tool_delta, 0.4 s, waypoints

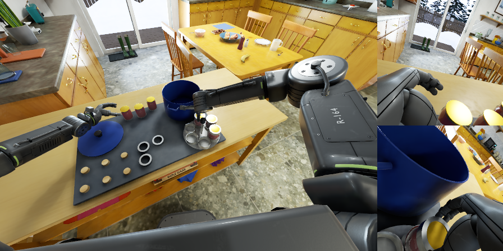R 56 493 456, 1 100 0, 16 -1 99, 51, tips 13 6 105, 20 69 106, 5 71 106, -8 36 47, -18 35 43. L -379 484 486, 70 50 51, 59 0 -81, 67, tips 13 1 105, 20 -79 106, 6 -79 105, -8 -34 55, -18 -33 50. Base. Camera 583, 0 79 62, 100 0 0

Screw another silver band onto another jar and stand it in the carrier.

R500500500500500499512t500493499i500508500m500508500r500499502l500499501 L500500500500500500499t500501500i500500500m500500500l500500500 B500500500
